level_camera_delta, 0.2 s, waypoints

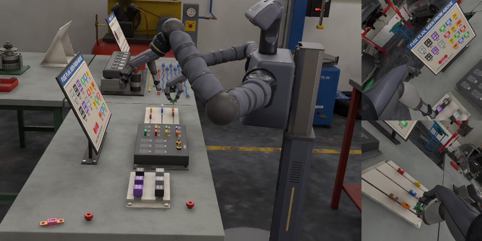R -5 675 2119, 0 100 0, -100 0 -6, 5, tips 15 37 124, 24 58 125, 6 57 125, -10 40 64, -21 39 58. L -113 407 1414, 0 100 0, 98 0 -17, 96, tips 15 12 123, 21 -106 124, 4 -106 125, -13 -107 122, -28 -104 102. Base. Camera 1554, 2 35 94, 100 -5 0

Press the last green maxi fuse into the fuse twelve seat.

R503480458500500500495t501510497i499495499m500494498r500500497l501500497 L500500500
